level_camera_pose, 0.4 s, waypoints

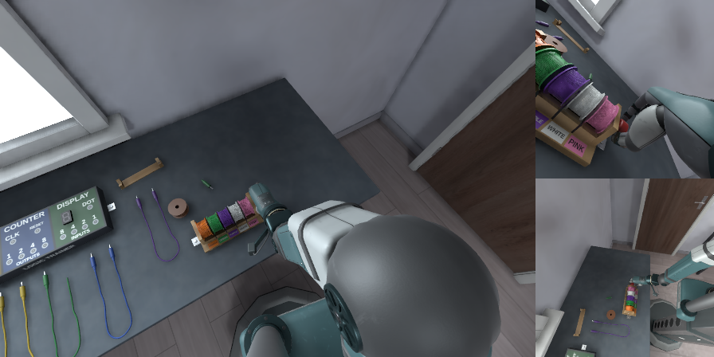R -26 681 276, -7 95 31, -41 -31 86, 11, tips 15 28 124, 15 64 125, 7 44 66. Base. Head 72 63. Camera 735, 0 89 45, 100 0 0
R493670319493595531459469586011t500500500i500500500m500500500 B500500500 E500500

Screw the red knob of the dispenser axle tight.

R493671320521593469456537582000t503523493i504477492m500500497
